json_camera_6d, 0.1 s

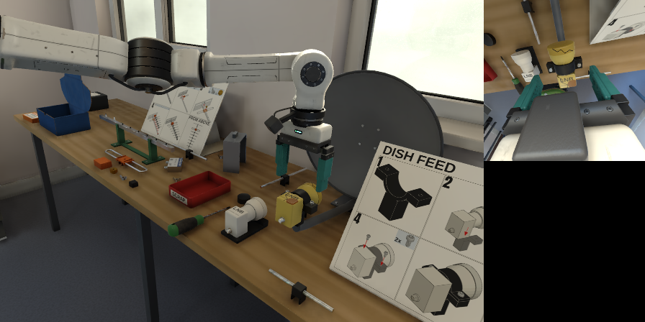R 127 34 767, -2 92 39, 71 29 -64, 94. Base. Camera 526, 2 -92 -39
{"arm": {"position": [0.127, 0.034, 0.767], "rotation": [0.701, -0.262, 0.664, 0.713, 0.290, -0.638], "gripper": 0.094}, "base": [0.000, 0.000, 0.000]}

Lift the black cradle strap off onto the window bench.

{"arm": {"position": [0.127, 0.062, 0.779], "rotation": [0.701, -0.264, 0.663, 0.713, 0.290, -0.638], "gripper": 0.094}, "base": [0.000, 0.000, 0.000]}
